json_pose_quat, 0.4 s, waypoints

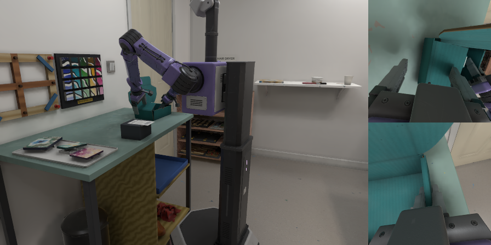R 546 -251 29, 64 1 -76, 6 -100 4, 14. L 529 -4 86, 24 -48 -85, 4 -86 50, 90. Base. Camera -459 1162 383, 48 -84 -26, -87 -50 0
{"right": {"position": [0.546, -0.251, 0.029], "rotation": [0.009, 0.939, 0.036, 0.343], "gripper": 0.014}, "left": {"position": [0.529, -0.004, 0.086], "rotation": [0.255, 0.959, 0.052, 0.111], "gripper": 0.090}, "base": [0.000, 0.000, 0.000]}

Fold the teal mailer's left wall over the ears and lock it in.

{"right": {"position": [0.547, -0.251, 0.020], "rotation": [0.014, 0.938, 0.038, 0.344], "gripper": 0.010}, "left": {"position": [0.532, -0.015, 0.084], "rotation": [0.258, 0.958, 0.053, 0.116]}}
